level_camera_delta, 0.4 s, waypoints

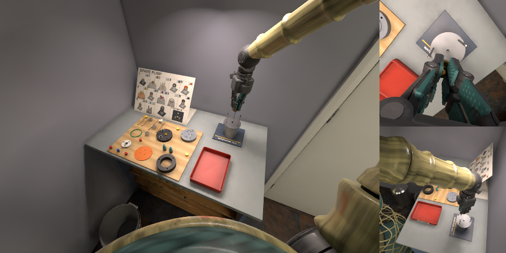R 232 416 602, -1 100 0, 100 1 8, 10. Base. Head -13 43. Camera 1521, 0 68 73, 100 0 0

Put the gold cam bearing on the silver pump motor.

R504500502500500499497
